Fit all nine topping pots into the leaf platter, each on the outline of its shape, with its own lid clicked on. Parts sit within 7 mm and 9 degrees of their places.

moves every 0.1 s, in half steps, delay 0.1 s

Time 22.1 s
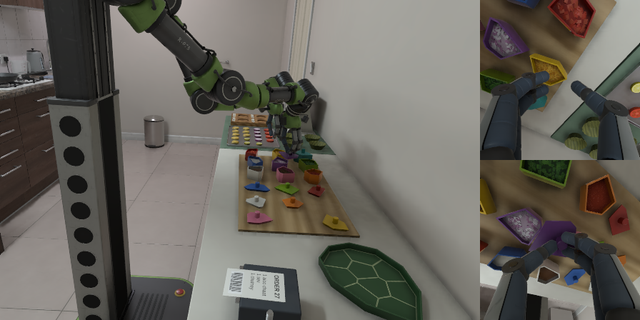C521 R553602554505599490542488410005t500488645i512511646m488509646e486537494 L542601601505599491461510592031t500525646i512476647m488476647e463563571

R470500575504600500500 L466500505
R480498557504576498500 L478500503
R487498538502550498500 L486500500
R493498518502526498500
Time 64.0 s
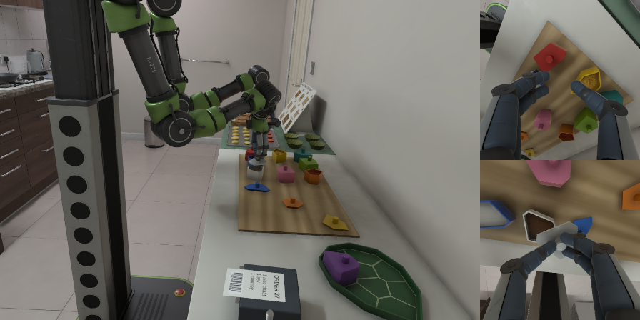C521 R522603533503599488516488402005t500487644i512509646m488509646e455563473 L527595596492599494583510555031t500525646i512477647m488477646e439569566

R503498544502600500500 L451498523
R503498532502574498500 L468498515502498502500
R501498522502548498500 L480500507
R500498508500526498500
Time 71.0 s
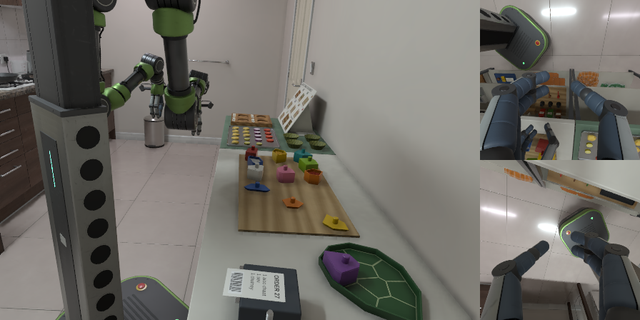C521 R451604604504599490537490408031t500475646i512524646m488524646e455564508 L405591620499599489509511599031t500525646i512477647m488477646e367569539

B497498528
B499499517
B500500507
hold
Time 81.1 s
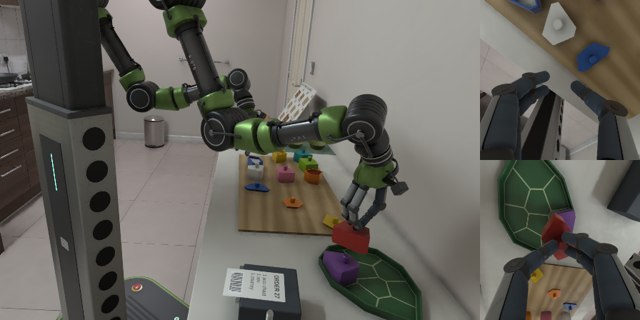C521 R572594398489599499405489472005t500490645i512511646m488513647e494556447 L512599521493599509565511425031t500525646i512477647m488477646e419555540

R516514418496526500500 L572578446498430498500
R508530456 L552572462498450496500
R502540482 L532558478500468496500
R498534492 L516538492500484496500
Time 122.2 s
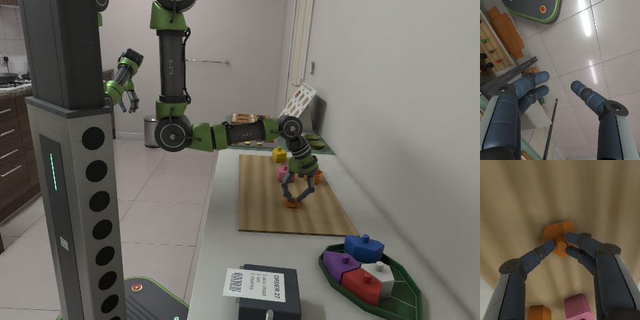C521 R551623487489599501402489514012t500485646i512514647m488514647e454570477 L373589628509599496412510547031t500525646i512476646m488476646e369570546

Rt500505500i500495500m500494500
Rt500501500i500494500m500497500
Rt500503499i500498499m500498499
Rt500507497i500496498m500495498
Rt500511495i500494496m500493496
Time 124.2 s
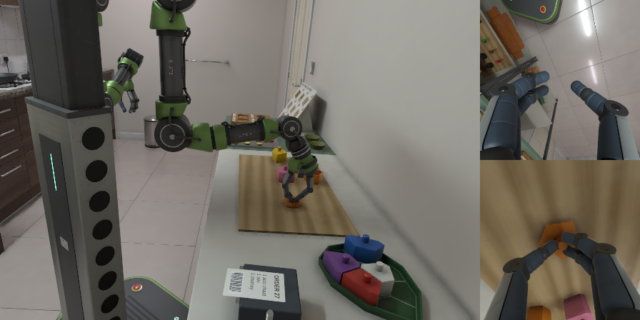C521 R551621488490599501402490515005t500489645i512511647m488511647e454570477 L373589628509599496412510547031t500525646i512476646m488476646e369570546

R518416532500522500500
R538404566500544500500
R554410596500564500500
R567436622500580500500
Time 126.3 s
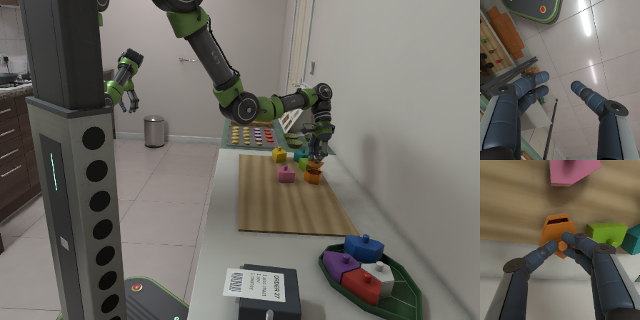C521 R578608538499599510473490596005t500489645i512511647m488511647e500554504 L373589628509599496412510547031t500525646i512476646m488476646e369570546

R498538498
R498532500
R498528500
R498524500
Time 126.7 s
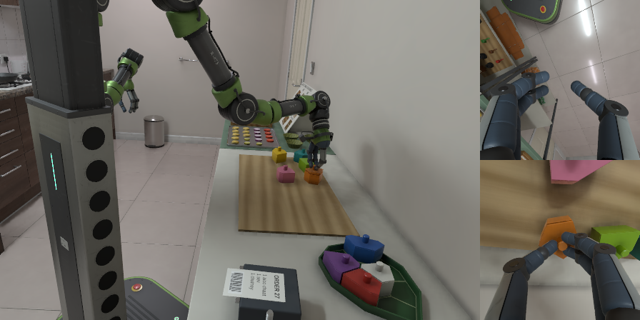C521 R579614538500599511474490596004t500489645i512510647m488511647e500554504 L373589628509599496412510547031t500525646i512476646m488476646e369570546

R498524498
hold
hold
hold
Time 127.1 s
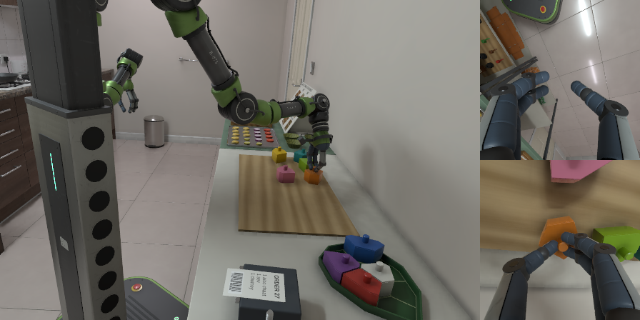C521 R579615538500599511473490596003t500490644i512510646m488510647e500554504 L372589628510599496412511547031t500525645i512476646m488476646e369569546

R498514500t500506498i500495498m500494498
R498510500t500502499i500498499m500498499
R498508500t500499500i500501500m500501500
Rt500498500i500502500m500502500
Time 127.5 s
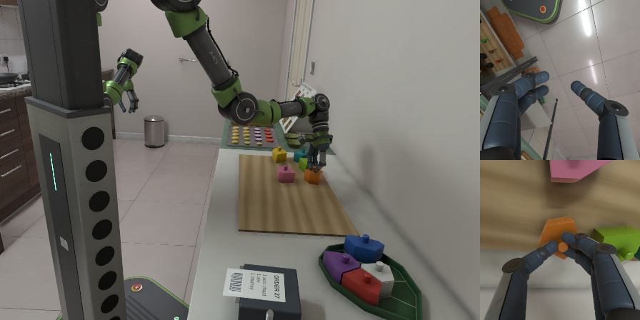C521 R579615538500599511473490596005t500489644i512510646m488511646e500554504 L373589628510599496412510547031t500525645i512476646m488476646e369570546

R498506498t500497500i500504500m500504500
R498502498t500496500i500505500m500505500
R498492498t500486501i500514501m500513500
R498476500t500483502i500515501m500513500
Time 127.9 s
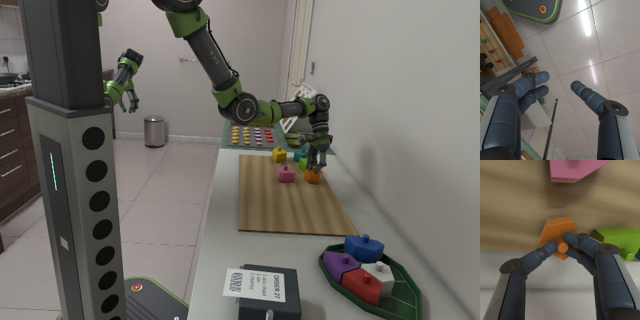C521 R579615538500599511473490596013t500485643i512516646m488516646e500554504 L373589628509599496412510547031t500525646i512476646m488476646e369570546

R498452512500494500500t500483502i500510501m500508500
R500434530500486500500t500494501i500503500
R502440572500466502500t500501500i500499500m500499500
R505460610500448502500t500504500i500498500
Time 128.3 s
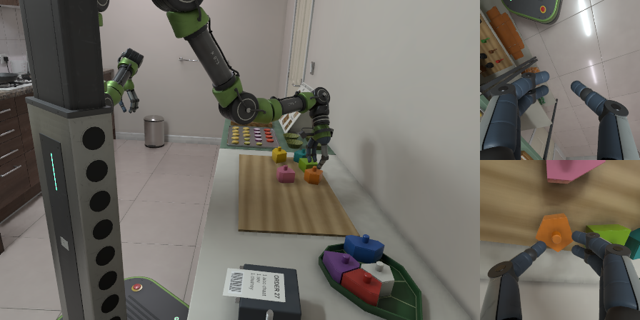C521 R579607543499599511466490594036t500472645i512525647m488524646e501553506 L373589628509599496412510547031t500525646i512476646m488476646e369570546

R507480632498440504500
R507492630498440502500t500502500
R506496598498456502500
R502500558500472500500
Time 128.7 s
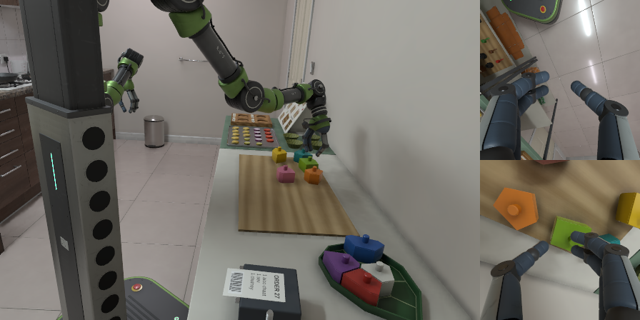C521 R580605564494600508438490578031t500475645i512524647m488523646e506544518 L373589628509599496412510547031t500525645i512476646m488476646e369570546

R498502524
R498502506
hold
hold
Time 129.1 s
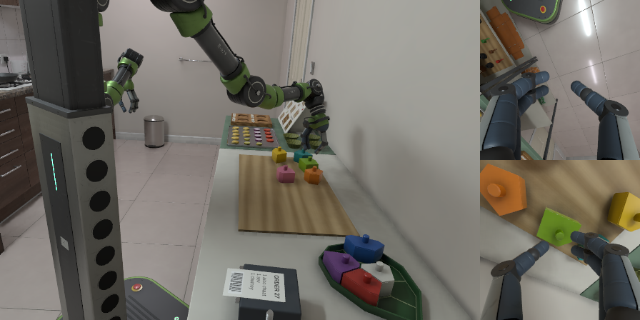C521 R580605567493599507434490574031t500475645i512523647m488523646e506543520 L373589628509599496412510547031t500525645i512476646m488476646e369570546

hold
R500518500t500503500i500496500m500497500
R500534500t500504500i500495500m500496500
R498544500t500504500i500495500m500496500
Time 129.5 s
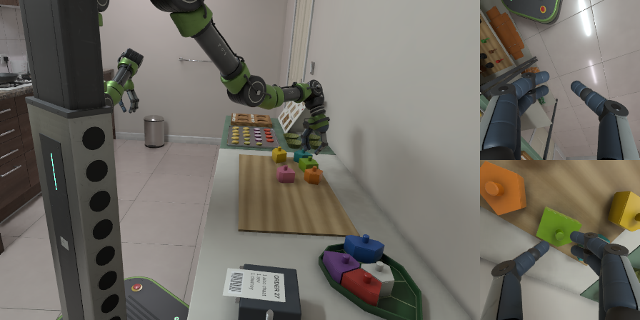C521 R580608567493599508434490575027t500477645i512521647m488521646e507543520 L373589628509599496412510547031t500525646i512476646m488476646e369570546

R498540498t500504500i500495500m500496500
R498530498t500504500i500495500m500496500
R498518498t500504500i500495500m500496500
R498508498t500504500i500495500m500496500
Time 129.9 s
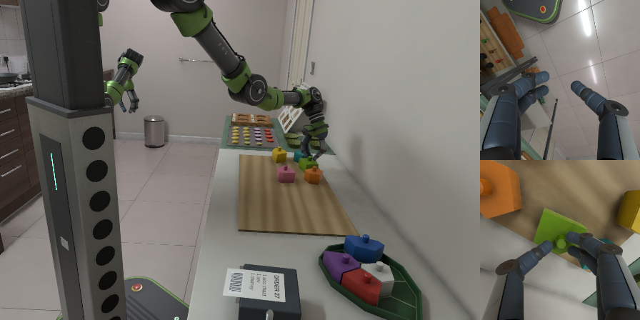C521 R580614567493599508434490575017t500482645i512515647m488517646e507542521 L373589628509599496412510547031t500525646i512476646m488476646e369570546

Rt500504500i500495500m500496500
R498500498t500504500i500495500m500496500
Rt500504500i500500499m500496500
Rt500504500m500496500
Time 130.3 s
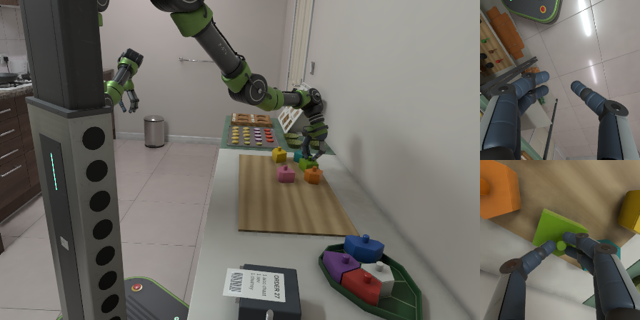C521 R580614567493599508434490575009t500486645i512512647m488512646e507542521 L373589628509599496412510547031t500525646i512476646m488476646e369570546

Rt500499500i500502500m500496500
Rt500501500i500499500m500499500
Rt500504498i500495499m500497499
Rt500507497i500494498m500496498
Rt500506498i500496499
R498492498t500506498i500496499m500496498
R498480498
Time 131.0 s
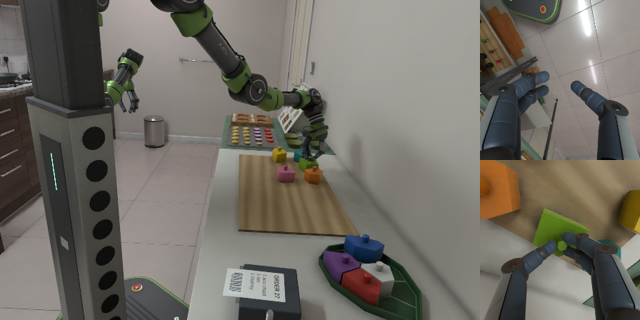C521 R580614567493599508434490575006t500488645i512512646m488511646e507542521 L373589628509599496412510547031t500525645i512476646m488476646e369570546

R498456498t500506498i500495498m500496498
R500426498i500494498
R498400486504510498500
R498388468508524494500t500507497m500495498
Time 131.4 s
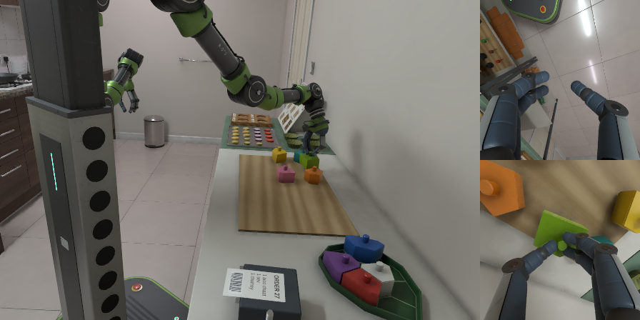C521 R581605567494599508435490575006t500488645i512512646m488510646e506543520 L373589628509599496412510547031t500525646i512476646m488476646e369570546

R496400436516548484500t500508497i500493498m500494498
R494428402526574472500i500493497
R491458374538596464500
R491482358546608462500t500508497
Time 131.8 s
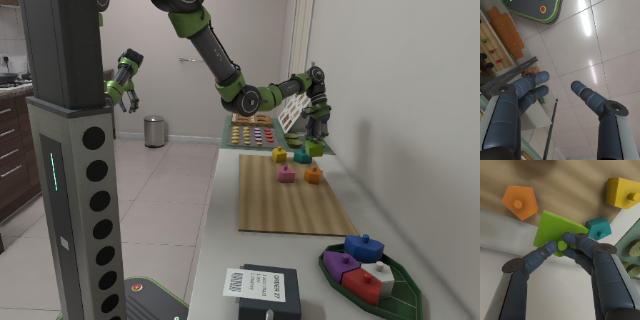C521 R581591554513597521464485592005t500488645i512511646m488510646e499553509 L373589628509599495412510547031t500525646i512476646m488476646e369570546

R491496352552612464500
R493502354554612470500
R495504356554610476500
R495502358554608482500
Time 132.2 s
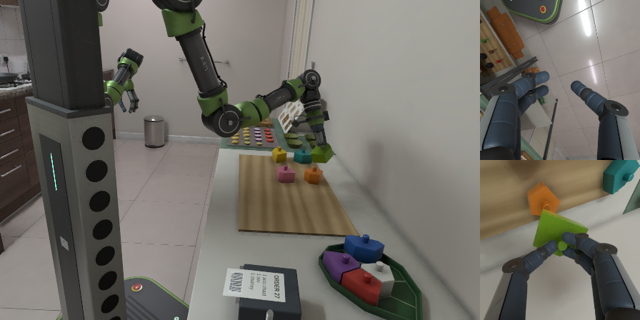C521 R581591530547583530519458589005t500489645i512511646m488510646e485564492 L373589628509599496412510547031t500525646i512476646m488476646e369570546

R497502360554606488500
R497502360554604494500
R499502362554602498500
R501500362554600500500
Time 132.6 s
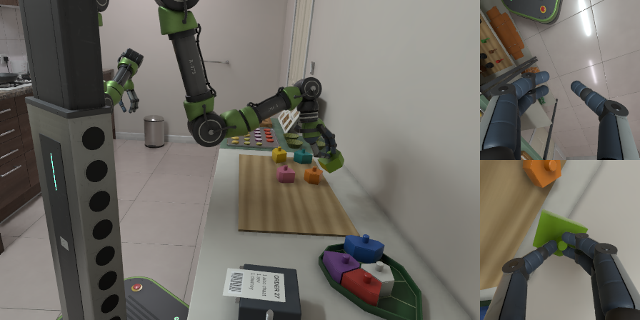C521 R581591507566572519559434546005t500489645i512511646m488510646e476567483 L373589628509599496412510547031t500525645i512476646m488476646e369570546

R501500362554600502500
R503498362554600506500
R503498364552600508500
R505496364552600510500
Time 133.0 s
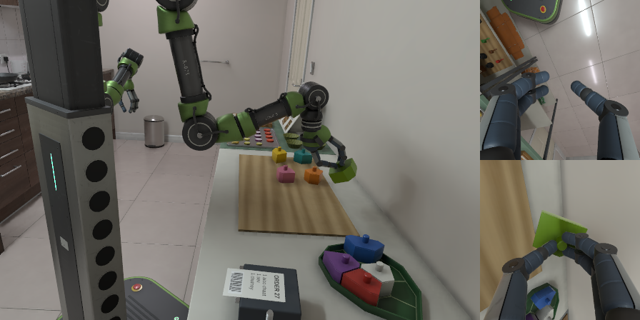C521 R582591484570571501570430486005t500489645i512511646m488510646e474568478 L373589628509599496412510547031t500525646i512476646m488476646e369570546

R507496364552602510500
R507496362552602512500
R509494362552604516500
R509494360550604520500
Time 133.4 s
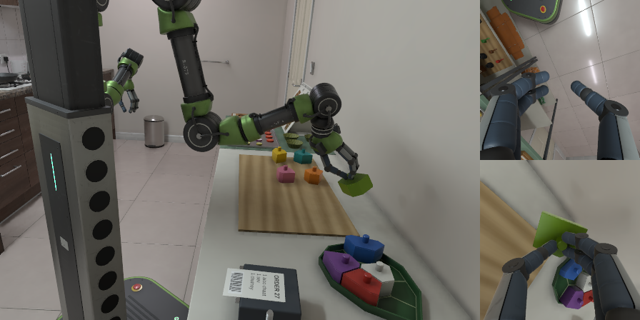C521 R583591461560578485549448430005t500489645i512511646m488510646e478567473 L373589628509599496412510547031t500525646i512476646m488476646e369570546

R511494360550608526500
R511494358548610534500
R513492356546612540500
R515492356544614542500
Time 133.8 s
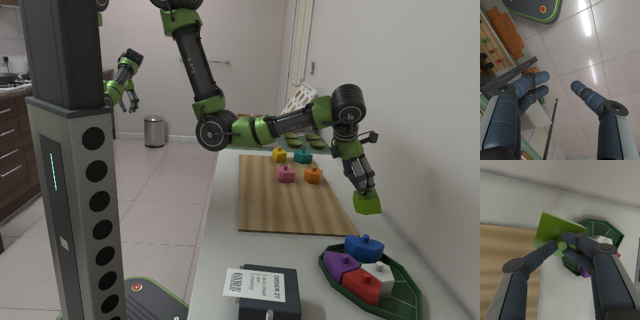C521 R585591437532592479502477403005t500489645i512511646m488510646e491562463 L373589628509599496412510547031t500525646i512476646m488476646e369570546

R515492354540616542500
R513494354534618538500
R509494354526618530500
R507494354518618518500
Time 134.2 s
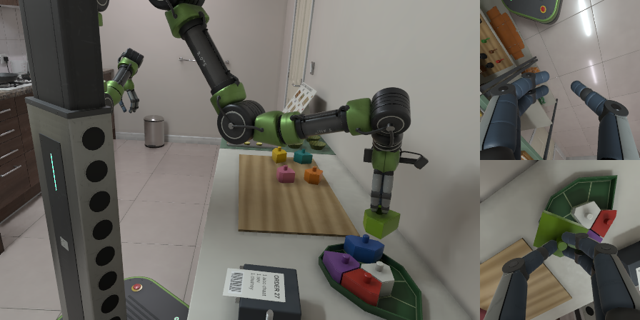C521 R587591413498599490442491419005t500489645i512511646m488510646e505550448 L373589628509599496412510547031t500525646i512476646m488476646e369570546

R505500356508618508500
R505512358502616502500
R503532374500604500500
R501552396498584498500
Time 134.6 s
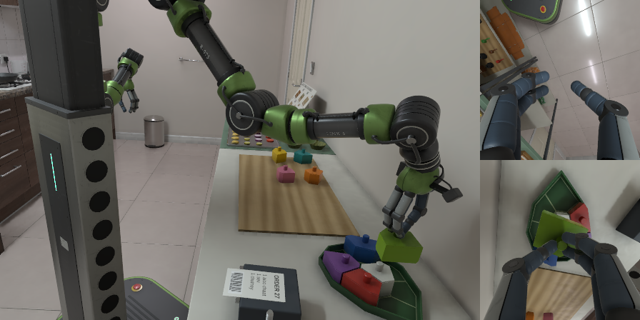C521 R588593390489599500405490471005t500489645i512511646m488510646e509542437 L373589628509599496412510547031t500525646i512476646m488476646e369570546

R500558428496556498500
R498548460496532498500
R498530482
hold
